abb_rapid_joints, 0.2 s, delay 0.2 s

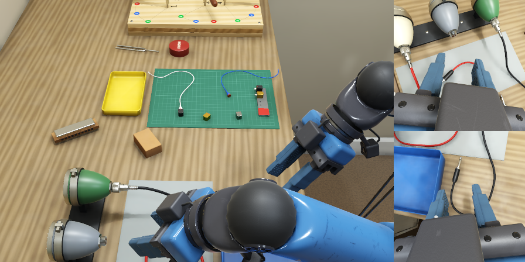R joints -49 1 127 -21 -93 26, 424 63 106, 62 17 -77, 27 -96 0, 40. L joints 7 20 107 27 -89 -31, 642 185 144, 59 -39 -71, -55 -84 0, 44. Torso joints 609. Base. Camera 593 554 709, -3 -71 -70, -100 4 0
T_ROB_R: MoveAbsJ [-49.3,0.9,127.0,-20.8,-92.9,26.3], vmax, fine, tool0;
T_ROB_R: g_MoveTo 39.9;
T_ROB_L: MoveAbsJ [7.4,19.6,106.7,27.3,-89.3,-31.5], vmax, fine, tool0;
T_ROB_L: g_MoveTo 44.4;
Set_torso [609.3];
Set_base [0.0,0.0,0.0];

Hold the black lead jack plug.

T_ROB_R: MoveAbsJ [-51.0,4.0,117.8,-29.1,-88.2,36.9], vmax, fine, tool0;
T_ROB_R: g_MoveTo 32.6;
T_ROB_L: MoveAbsJ [7.4,19.6,106.6,27.3,-89.3,-31.5], vmax, fine, tool0;
Set_base [0.0,0.1,0.0];
